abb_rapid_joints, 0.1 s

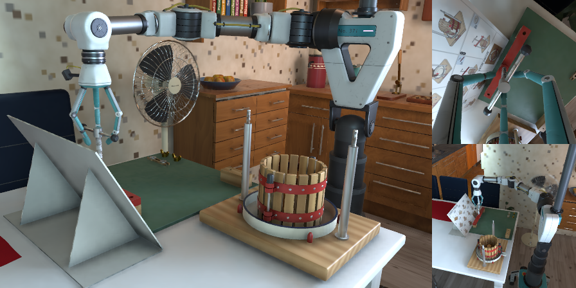R joints 96 47 -101 44 -82 86 1, 676 -455 949, 0 0 -100, -100 8 0, 44, tips 0 -29 199, 25 14 199, -25 14 199. Torso joints 365. Base. Camera 1264 419 1234, -75 -60 -28, -63 78 2
MoveAbsJ [95.6,46.9,-101.5,43.9,-82.2,85.5,1.3], vmax, fine, tool0;
g_MoveTo 44.1;
Set_thumb [0.0,-28.8,199.4];
Set_index [24.6,14.1,199.2];
Set_middle [-24.5,13.9,199.4];
Set_torso [365.2];
Set_base [0.0,0.0,0.0];

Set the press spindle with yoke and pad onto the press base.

MoveAbsJ [95.5,46.9,-101.4,44.0,-82.2,85.4,1.3], vmax, fine, tool0;
g_MoveTo 41.6;
Set_thumb [0.0,-25.8,199.4];
Set_index [22.6,13.1,199.2];
Set_middle [-22.5,12.9,199.4];
Set_base [0.1,0.2,0.0];
